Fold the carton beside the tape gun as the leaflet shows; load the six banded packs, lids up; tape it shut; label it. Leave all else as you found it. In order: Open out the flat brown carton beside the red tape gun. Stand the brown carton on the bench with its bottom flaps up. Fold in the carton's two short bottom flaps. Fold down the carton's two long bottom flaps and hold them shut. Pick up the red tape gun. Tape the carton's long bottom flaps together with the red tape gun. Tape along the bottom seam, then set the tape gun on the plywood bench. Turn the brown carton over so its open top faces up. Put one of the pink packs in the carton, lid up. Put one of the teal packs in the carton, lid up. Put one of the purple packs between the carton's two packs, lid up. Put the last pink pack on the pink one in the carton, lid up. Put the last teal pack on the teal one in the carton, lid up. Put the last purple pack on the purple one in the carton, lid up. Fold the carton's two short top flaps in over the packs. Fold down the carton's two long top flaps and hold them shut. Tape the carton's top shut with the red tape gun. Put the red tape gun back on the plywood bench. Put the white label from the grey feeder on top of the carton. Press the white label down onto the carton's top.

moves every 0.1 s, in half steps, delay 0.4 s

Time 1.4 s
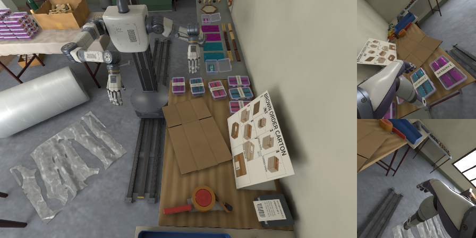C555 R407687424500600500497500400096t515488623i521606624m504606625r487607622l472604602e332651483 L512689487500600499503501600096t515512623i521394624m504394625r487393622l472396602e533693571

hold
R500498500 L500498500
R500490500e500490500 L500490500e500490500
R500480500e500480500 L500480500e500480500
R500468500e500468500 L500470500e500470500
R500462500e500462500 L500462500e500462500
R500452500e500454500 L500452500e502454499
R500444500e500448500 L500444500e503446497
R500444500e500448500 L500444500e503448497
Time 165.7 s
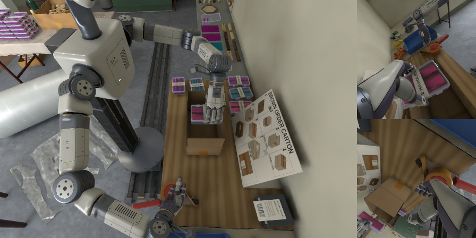C555 R494686297525502597511599495070t515504624i521589625m504589625r488590622l473589609e404648287 L525666368488599501504500600088t516504625i521400626m504402625r488402622l472405607e510633469

L498618492e480548483
L500608492
L501600489
L498588488
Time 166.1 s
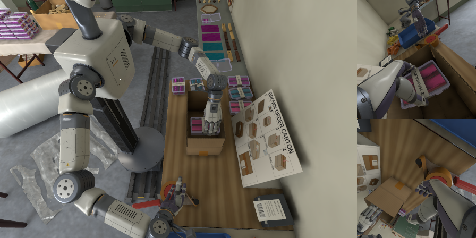C555 R494686297525502597511599495070t515504624i521589625m504589625r488590622l473589609e404648287 L526687368488599500504500600088t516504625i521400626m504402625r488402622l472405607e507642468

L500570492
L499548496
L500522500
L498508501m500506501r500504501
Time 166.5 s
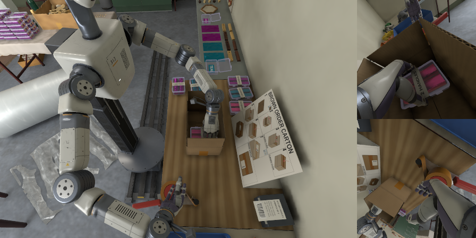C555 R494686297525502597511599495070t515504624i521589625m504589625r488590622l473589609e404648287 L526710365488599500504500600088t516504625i521400626m504402625r488402622l472405607e501653463

hold
hold
L500502500t499486501i500507501m500504500r500502500
Lt500495501i500502501m500501500r500501500
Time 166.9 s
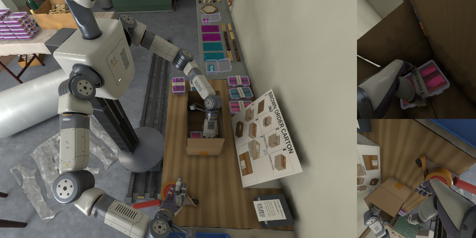C555 R494686297525502597511599495070t515504624i521589625m504589625r488590622l473589609e404648287 L526717365488599500504501600088t516504625i521400626m504402625r488402622l472404607e500656461

Lt500501500i500499500m500499500r500499500l500499500
Lt500501500i500498499m500498500r500498500l500498499
L501494502
L500458508502496501500l500501500
L502414514502492501500i500499500l499500500e527460534
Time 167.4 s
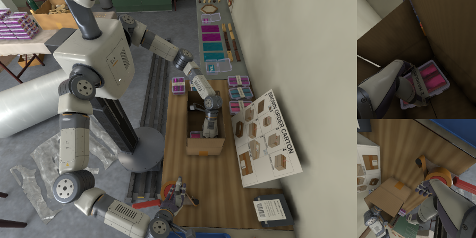C555 R494686297525502597511599495070t515504624i521589625m504589625r488590622l473589609e404648287 L526717365488599500504501600090t516505625i521399626m504401626r487401622l472404607e499656461

L503382516500490500500l500501500e532446545
L502376520500488500500t500501500i500498499m500498500r500498500l500496498e532444543
L501376518501488502500t500502500i500499500e526444538
L502380520501488502500i500499500r500498500
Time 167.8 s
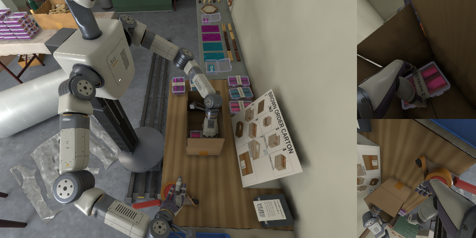C555 R494686297525502597511599495070t515504624i521589625m504589625r488590622l473589609e404648287 L526712366488599501502500600091t515506624i521402626m504400626r487400622l472404606e500655462

L501388523501486502500t500502500i500496499l500499500
L501398531501484502500
L500416542503480503500l500499500
L500438556503474503500l500499499
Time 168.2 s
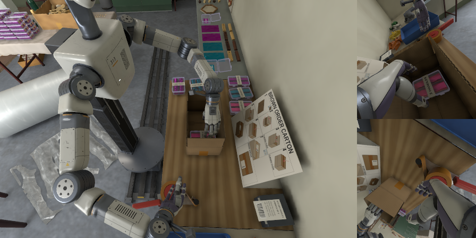C555 R494686297525502597511599495070t515504624i521589625m504589625r488590622l473589609e404648287 L526686370488599500494500600093t515508624i521401626m504398626r487398622l472400604e507642472

L498462571503468503500
L498480584502462501500e491482588
L497494593503460503500
L498498597503458503500
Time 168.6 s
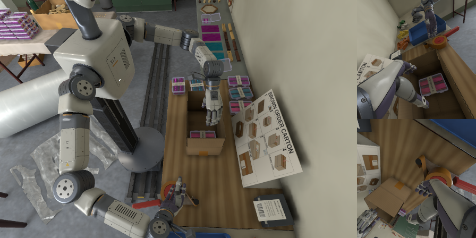C555 R494686297525502597511599495070t515504624i521589625m504589625r488590622l473589609e404648287 L526669377486599499480498598096t516509624i521398625m504398626r487398622l472400605e509635481

L497500595503460503500
L498500597503458503500
L497500595503458503500
L497500595503458503500
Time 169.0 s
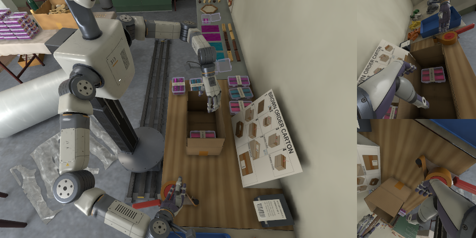C555 R494686297525502597511599495070t515504624i521589625m504589625r488590622l473589609e404648287 L525667394486599497456497590096t515509624i521398625m504398626r487398622l473402605e506632498

L496500597503458503500
L496500597503460503500e454482576
L497500595503460503500e453476573
L497502595503458503500e449480567
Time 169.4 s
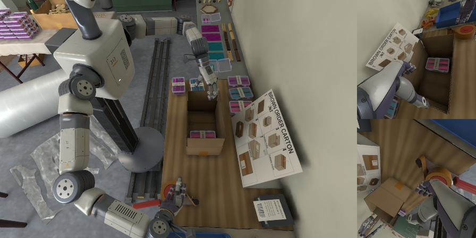C555 R494686297525502597511599495070t515504624i521589625m504589625r488590622l473589609e404648287 L525666413485599494433494574096t515509624i521398625m504398626r487398622l473402605e500632515

L497506595503458503500
L497514593503460503500
L495530589504462505500
L497542587503464503500
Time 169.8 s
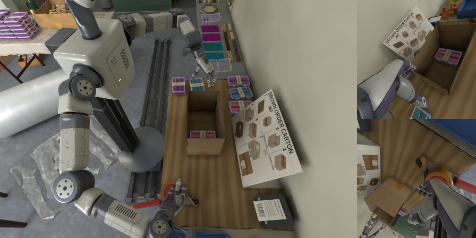C555 R494686297525502597511599495070t515504624i521589625m504589625r488590622l473589609e404648287 L524667431485599491415492552096t515509624i521398625m504398626r487398622l473402605e490628529

L498560582503464503500
L497572580503466503500
L496586578503466503500
L498592576504468501500
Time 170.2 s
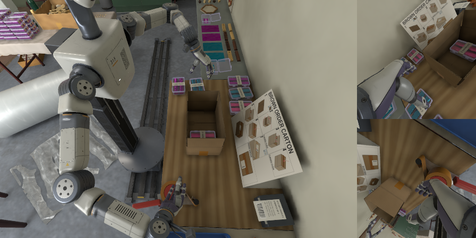C555 R494686297525502597511599495070t515504624i521589625m504589625r488590622l473589609e404648287 L524671449485598489405489528096t515509624i521398625m504398626r487398622l473402605e479626540

L497596574504468501500
L496592570502470501500
L498562549501478502500
hold
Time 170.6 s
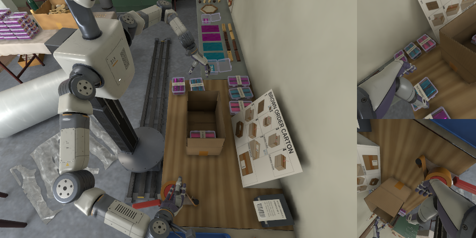C555 R494686297525502597511599495070t515504624i521589625m504589625r488590622l473589609e404648287 L523684462486598487401487509096t515509624i521398625m504398626r487398622l473402605e471626546

L501502502
hold
hold
hold
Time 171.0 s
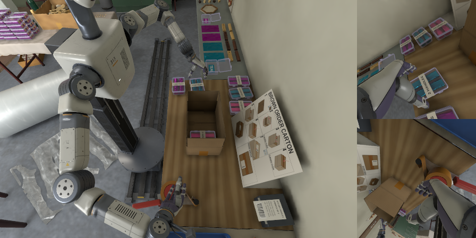C555 R494685297525502597511599495070t515504624i521589625m504589625r488590622l473589609e404648287 L523699473487598486401486491096t515509624i521398625m504398626r487398622l473402605e465627549

L501540502t500503499i500496499m500496500r500495500l499494497
L501576502
L499592502t500503499e516528485
L501576502e514526485
